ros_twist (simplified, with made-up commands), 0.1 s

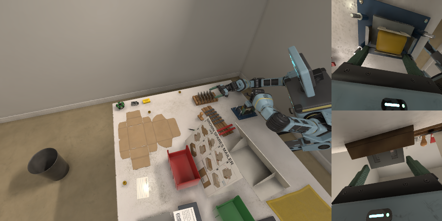R 763 -108 67, 86 47 -17, -48 88 1, 104. L 458 46 55, -1 0 -100, -88 -48 1, 95. Base. Camera 896 1072 1107, 18 -63 -75, -97 -24 -3

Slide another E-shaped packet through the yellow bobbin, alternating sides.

right_twist: {linear: {x: 0.003, y: 0.006, z: -0.008}, angular: {x: 0.00, y: 0.00, z: 0.00}}
right_gripper: {position: 0.082}
left_twist: {linear: {x: 0.002, y: 0.003, z: -0.035}, angular: {x: 0.00, y: 0.00, z: 0.00}}
left_gripper: {position: 0.082}
cmd_vel: {linear: {x: 0.000, y: 0.000}, angular: {z: 0.00}}
